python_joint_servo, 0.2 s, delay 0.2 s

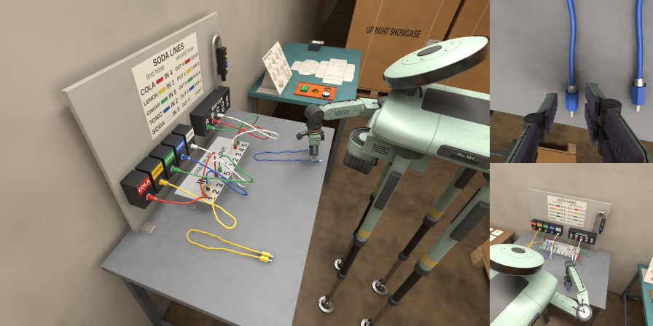R joints 96 96 -77 145 109 -101 -156, 446 -121 45, -14 -7 -99, 45 -89 0, 33. Torso joints 617. Base. Camera 170 938 915, 41 -62 -66, -84 -55 -1
arm.servo_j([1.669, 1.682, -1.336, 2.527, 1.894, -1.760, -2.729])
arm.gripper.move(0.033)
torso.move(0.617)
base.move(0.000, 0.000, 0.000)

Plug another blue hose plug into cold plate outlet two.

arm.servo_j([1.673, 1.647, -1.405, 2.549, 1.807, -1.740, -2.732])
